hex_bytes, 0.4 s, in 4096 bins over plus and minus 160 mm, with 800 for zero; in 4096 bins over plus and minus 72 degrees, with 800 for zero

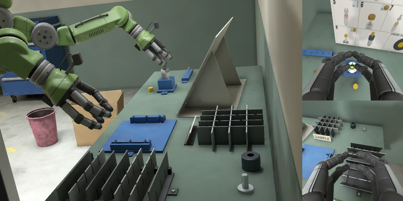R -152 297 808, 71 71 -2, -2 0 -100, 17, tips 18 -16 146, 18 17 146, -18 17 146, -18 -17 146. L 20 338 1500, 65 75 -13, -19 0 -98, 0, tips 18 6 146, 18 -7 146, -18 -13 147, -18 13 147. Base. Camera 469, -4 32 95, 99 12 0

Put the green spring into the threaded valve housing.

800800800800800800DCA8008008008008008008008008008008008007CF7F183C800800800FEF800800800800800800800800800800800800800800800
